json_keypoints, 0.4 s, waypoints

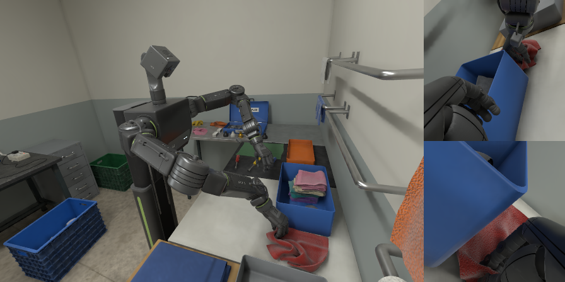R 588 -123 824, 0 0 -100, 99 -17 0, 3, tips 13 28 106, 21 41 105, 4 45 106, -11 39 103, -23 40 92. L 487 115 957, 5 -5 -100, -71 70 -7, 44, tips 12 -11 105, 18 -67 105, 3 -68 105, -10 -68 102, -23 -70 92. Base. Camera 618 -715 1447, -38 84 -38, 92 38 -9
{"right": {"points": [587.8, -122.6, 944.1, 576.6, -120.7, 824.1, 598.9, -124.6, 824.1], "thumb": [12.7, 28.0, 105.8], "index": [20.8, 41.3, 105.3], "middle": [4.2, 45.3, 106.2], "ring": [-10.7, 38.7, 102.7], "little": [-23.0, 39.6, 91.7]}, "left": {"points": [481.5, 121.4, 1077.2, 464.9, 137.6, 955.2, 509.9, 92.8, 959.7], "thumb": [12.4, -11.4, 104.5], "index": [17.7, -67.1, 105.0], "middle": [3.0, -68.1, 104.8], "ring": [-10.3, -67.9, 102.0], "little": [-23.2, -69.5, 91.7]}, "base": [0.0, 0.0, 0.000]}

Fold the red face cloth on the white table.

{"right": {"points": [538.7, -119.2, 946.6, 528.7, -117.6, 826.7, 548.4, -120.9, 826.6], "thumb": [15.1, 54.0, 95.9], "index": [16.1, 30.3, 100.1], "middle": [4.2, 37.9, 102.4], "ring": [-10.6, 38.1, 102.4], "little": [-23.0, 39.5, 91.7]}, "left": {"points": [481.5, 121.4, 1077.0, 464.8, 137.8, 955.1, 510.1, 92.7, 959.6], "thumb": [12.5, -10.5, 104.5], "index": [17.7, -67.2, 105.0], "middle": [3.1, -68.1, 104.7], "ring": [-10.3, -68.5, 102.0], "little": [-23.2, -70.1, 91.7]}, "base": [-0.2, 0.0, 0.000]}
